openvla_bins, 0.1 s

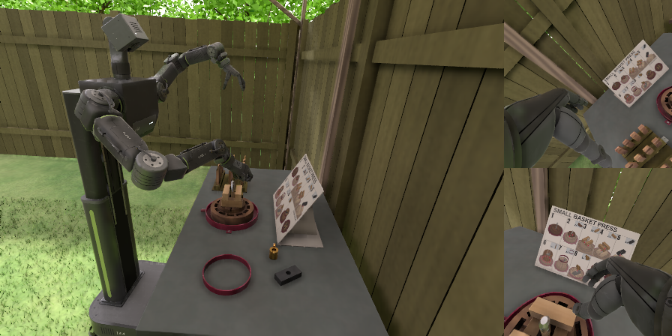R -44 44 1145, 1 67 74, 99 9 -10, 36, tips 13 15 105, 20 63 105, 5 64 105, -9 34 56, -18 33 50. L -97 -415 1359, -5 92 39, -99 -9 9, 81, tips 13 10 103, 18 -89 104, 3 -90 105, -11 -90 102, -24 -88 86. Base. Camera 715, 5 -92 -39

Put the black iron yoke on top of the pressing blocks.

128 128 128 128 128 128 114 128 128 128 128 128 128 128 128 128 128 128 128 128 128 128 128 128 128 128 128 128 255 128 128 128 128 128 128 128 128 128 128 128 128 128 128 128 147 135 122
